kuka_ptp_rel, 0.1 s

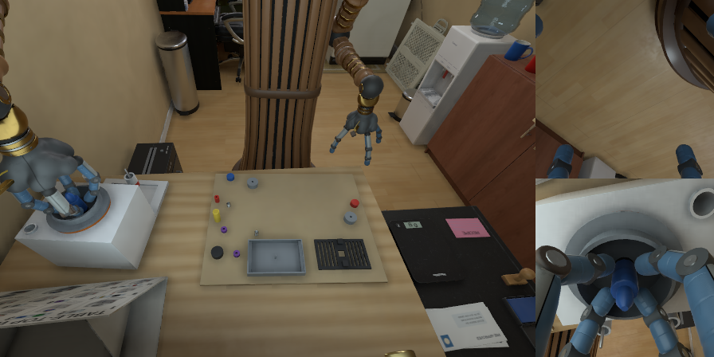R joints 65 94 -112 85 96 -69 165, 683 -552 983, -1 0 -100, -84 -55 1, 36, tips 0 -28 179, 28 0 179, -1 27 179, -27 0 178. L joints 0 -46 9 138 0 -92 95, 201 323 752, 0 11 -99, 20 -97 -10, 195, tips 0 110 179, 110 0 179, 0 -110 179, -110 0 179. Torso joints 421. Base. Camera 1036 -111 1492, -65 4 -76, 1 100 4

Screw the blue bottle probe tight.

R: PTP_REL {A1 0.26, A2 0.61, A3 0.69, A4 0.44, A5 0.39, A6 -0.70, A7 0.06}
R: GRIP(37.0)
